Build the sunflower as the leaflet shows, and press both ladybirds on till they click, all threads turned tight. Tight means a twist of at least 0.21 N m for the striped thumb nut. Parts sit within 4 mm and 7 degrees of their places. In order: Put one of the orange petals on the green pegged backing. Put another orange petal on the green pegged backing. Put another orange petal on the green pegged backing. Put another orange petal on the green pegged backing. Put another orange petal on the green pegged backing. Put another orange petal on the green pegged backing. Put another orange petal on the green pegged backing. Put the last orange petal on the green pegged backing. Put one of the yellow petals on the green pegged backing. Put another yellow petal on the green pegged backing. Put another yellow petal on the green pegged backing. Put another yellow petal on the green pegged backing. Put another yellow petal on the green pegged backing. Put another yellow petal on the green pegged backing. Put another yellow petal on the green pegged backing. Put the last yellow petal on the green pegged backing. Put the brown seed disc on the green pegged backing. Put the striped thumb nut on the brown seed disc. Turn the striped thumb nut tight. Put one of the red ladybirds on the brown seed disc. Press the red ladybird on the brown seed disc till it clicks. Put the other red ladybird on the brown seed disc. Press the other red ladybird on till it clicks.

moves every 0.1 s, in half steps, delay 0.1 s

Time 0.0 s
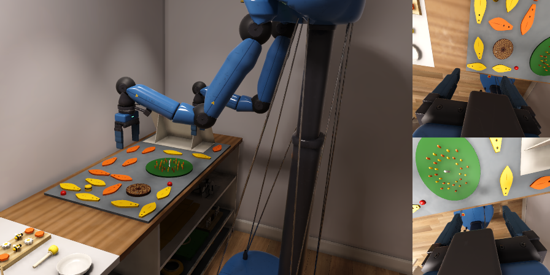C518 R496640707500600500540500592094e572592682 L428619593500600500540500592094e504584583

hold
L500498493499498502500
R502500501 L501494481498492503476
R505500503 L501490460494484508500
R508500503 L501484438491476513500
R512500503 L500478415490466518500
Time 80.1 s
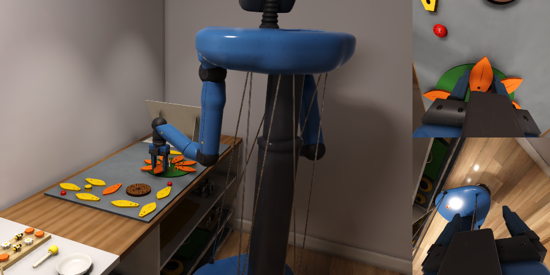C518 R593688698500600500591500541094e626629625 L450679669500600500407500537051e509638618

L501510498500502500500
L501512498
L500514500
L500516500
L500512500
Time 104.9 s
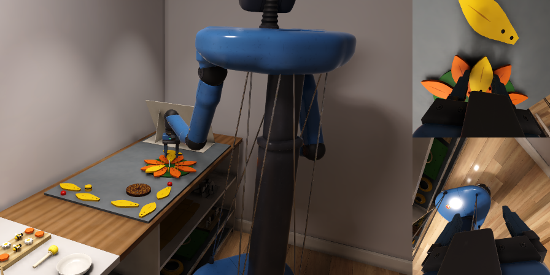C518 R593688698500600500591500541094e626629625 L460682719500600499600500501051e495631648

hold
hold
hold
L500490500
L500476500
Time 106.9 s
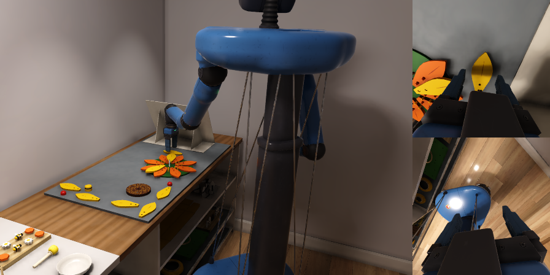C518 R593688698500600500591500541094e626629625 L456680747500600499536501593070e487614673

hold
L500500500
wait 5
L497510501500498500500
L496522499
L497524498
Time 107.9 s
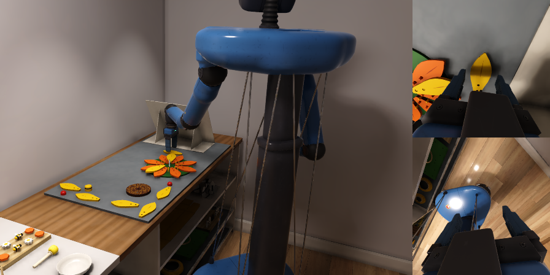C518 R593688698500600500591500541094e626629625 L456681747500600500535500594070e487614674

L498520499
L500512500
hold
hold
L500500500502500501471
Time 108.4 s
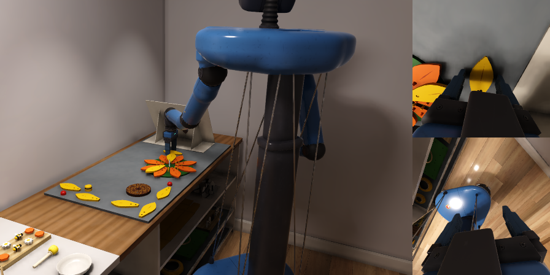C518 R593688698500600500591500541094e626629625 L456686747500600500534500594070e486613675

hold
hold
hold
hold
hold
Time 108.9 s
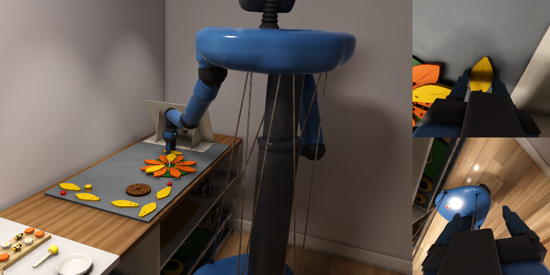C518 R593688698500600500591500541094e626629625 L456686747499600500534500594052e487613674

L500496500
L500484500
L498474499
L490468490500506500500
L479468478498512499500
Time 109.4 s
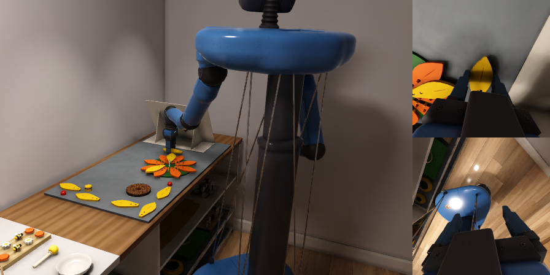C518 R593688698500600500591500541094e626629625 L455682747499600501535500594051e487614674

L464474456498520499500
L453480434500528500500
L455486416500532500500
L462490406500532500500
L472496406498528499500
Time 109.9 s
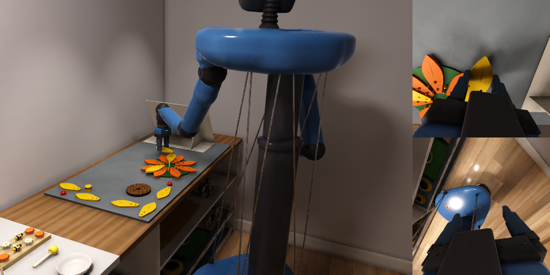C518 R592688698500600500591500541094e626629625 L445676731500600501556499583051e485621663

L481502414498522499500
L488510436499516502500
L493514457499512502500
L498512474
L500508486498502499500
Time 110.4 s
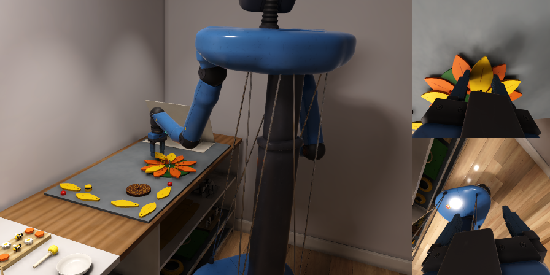C518 R593688698500600500591500541094e626629625 L441678712500600501569500572051e488629649

hold
L498500499
hold
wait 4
L502504501
L502508501
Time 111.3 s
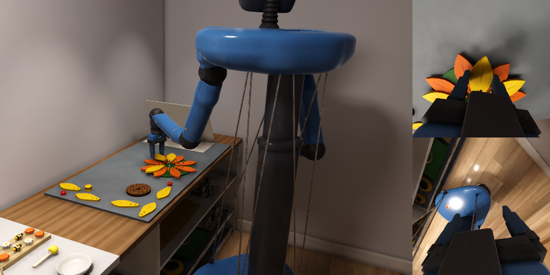C518 R593688698500600500591500541094e626629625 L441678711500600500570500572051e488629648

L503510499
L503510499
L500510500
L500508500
L500504500
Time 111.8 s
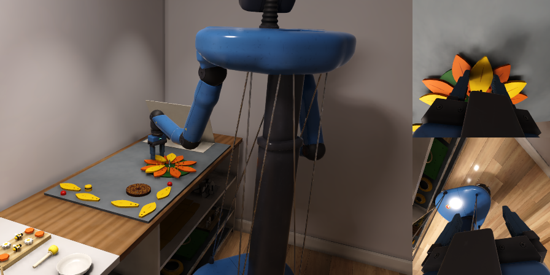C518 R593688698500600500591500541094e626629625 L441681711500600500570500572051e488630647

hold
hold
L500500500500500500510
L500500500500500500509
hold
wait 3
